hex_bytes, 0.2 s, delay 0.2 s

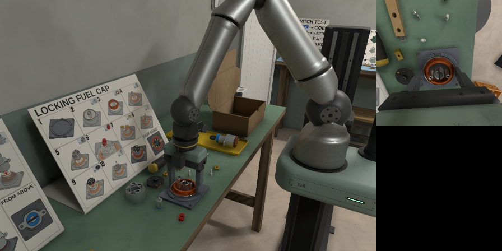R -6 495 708, 0 100 0, 87 0 -50, 78. Base. Camera 1327, 0 40 91, 100 -1 0

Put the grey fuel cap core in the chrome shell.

7F87F872E8018007E34B4800800800
